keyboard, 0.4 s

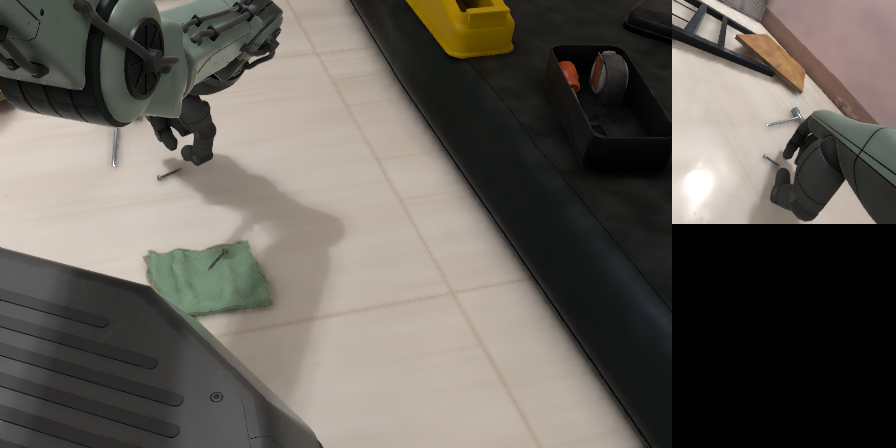R -181 644 933, 2 100 -1, -67 2 74, 8, tips 22 37 128, 24 75 131, 8 53 89, -14 48 79. Camera 684, 2 63 78, 100 -3 0

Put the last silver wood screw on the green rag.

> a7 f12 w18 i1 e1
